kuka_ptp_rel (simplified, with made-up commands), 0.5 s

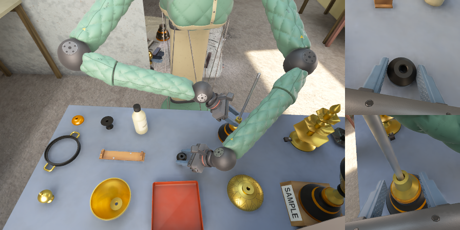R joints 65 40 -96 114 -131 26 17, 669 61 133, 27 75 -60, 94 -34 0, 53. L joints 63 12 -92 63 -55 61 -91, 767 -190 20, -42 -66 -62, -85 53 0, 47. Torso joints 796. Base. Camera 1137 -275 792, -62 7 -78, 12 99 0

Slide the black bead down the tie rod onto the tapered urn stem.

R: PTP_REL {A1 3.93, A2 9.75, A3 0.24, A4 8.04, A5 0.58, A6 11.10, A7 5.65}
R: GRIP(24.5)
L: PTP_REL {A1 -0.07, A2 0.02, A3 0.07, A4 -0.15, A5 0.08, A6 0.11, A7 -0.18}
L: GRIP(36.6)
SET_base({forward 0.0, left 0.0, turn_left 0.05})
